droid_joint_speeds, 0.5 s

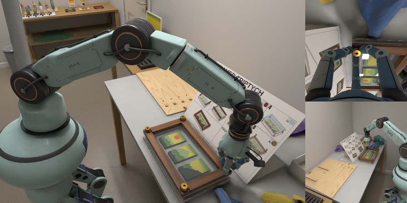R joints 39 53 63 6 58 166, 481 -411 876, 0 0 -100, -88 47 0, 20, tips 0 -17 146, 17 9 147, -16 8 147. Torso joints 275. Base. Camera 63 -712 1478, 34 73 -59, 91 -42 -1

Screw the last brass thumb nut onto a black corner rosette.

[-0.01, -0.01, 0.02, 0.00, -0.01, -1.78, 0.80, 0.000, -0.004, 0.000, 0.000, 0.000, 0.000, -0.004, 0.003, 0.000, 0.000, 0.000, 0.000, 0.000]
